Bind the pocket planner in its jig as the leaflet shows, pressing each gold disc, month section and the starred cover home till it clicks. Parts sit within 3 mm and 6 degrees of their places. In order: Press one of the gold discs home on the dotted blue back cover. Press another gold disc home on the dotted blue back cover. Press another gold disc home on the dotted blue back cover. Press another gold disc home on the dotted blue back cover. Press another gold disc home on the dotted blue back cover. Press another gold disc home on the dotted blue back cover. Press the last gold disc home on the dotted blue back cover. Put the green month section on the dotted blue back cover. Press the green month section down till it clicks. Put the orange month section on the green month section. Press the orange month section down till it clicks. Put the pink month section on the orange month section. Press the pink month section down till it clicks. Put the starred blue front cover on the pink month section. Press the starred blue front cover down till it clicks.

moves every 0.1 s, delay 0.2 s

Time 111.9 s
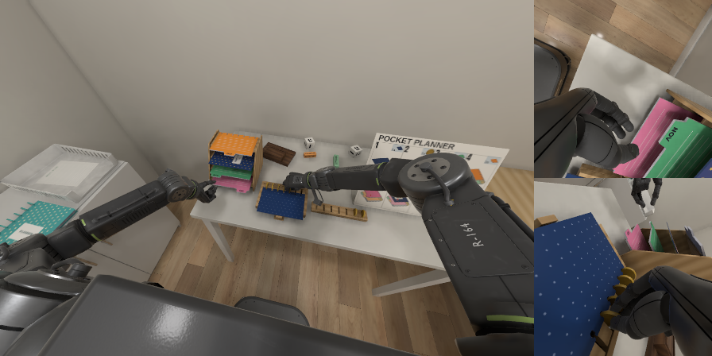C551 R527659359497594535403489521000t512533605i520545605m504546605r491535547l482535543e579568296 L449645353549536579519407530014t513474604i520447605m505447605r491466555l482467550e389593267

R501500498t500509497i499495498m500496498
R501501498t499500500i500499500m500499500
Rt500499500i500501500m500501500
R501501499t500498500i500502500m500502500
Rt500498500i500502500m500502500
R501499499t500498500i500503500m500503500
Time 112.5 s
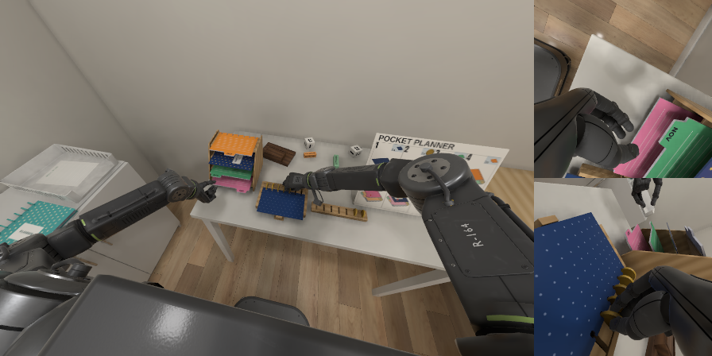C551 R527659359497594535403489521003t511531605i520547606m504547606r491535547l482535543e579568296 L449645353549536579519407530014t513474604i520447605m505447605r491466555l482467550e389593267

R501492499
R503484497t501499500m500501500r500499503l500500502
R515480492m501500500l500499503
R531482486r500499506l500499505
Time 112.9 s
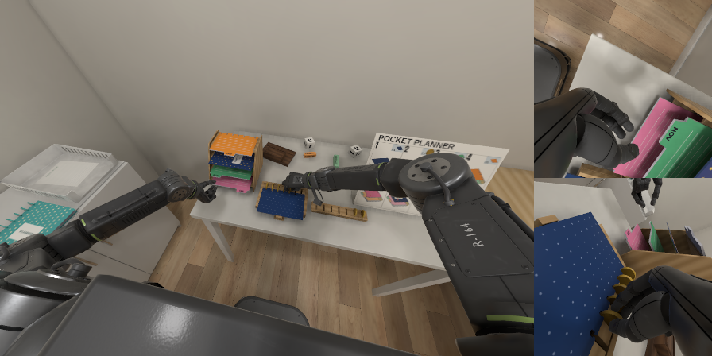C551 R527658359497594535403489521008t511529605i520550606m504550606r491535547l482535543e579568296 L449645353549536579519407530014t513474604i520447605m505447605r491466555l482467550e389593267

R548488480500499500500l500499504
R559495475l500500502
R564500472r500500502l500500501
R567502472499498500500r500500502l500500501
